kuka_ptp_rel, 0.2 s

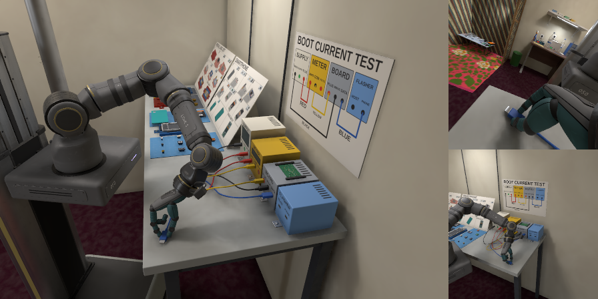R joints 142 -71 114 102 30 72 142, 367 -176 12, 4 -36 -93, -99 -12 0, 4, tips 14 26 105, 13 49 105, 6 37 60. Torso joints 519. Base. Camera 566 -667 541, -9 87 -49, 99 11 2

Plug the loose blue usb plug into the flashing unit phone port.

PTP_REL {A1 -0.43, A2 0.53, A3 -0.56, A4 0.45, A5 -0.34, A6 0.01, A7 -0.36}
GRIP(0.0)
SET_thumb({thumb_x 0.6, thumb_y 2.2, thumb_z -1.7})
SET_index({index_x 0.6, index_y -2.2, index_z -1.9})
SET_middle({middle_x 0.0, middle_y 0.1, middle_z -1.3})
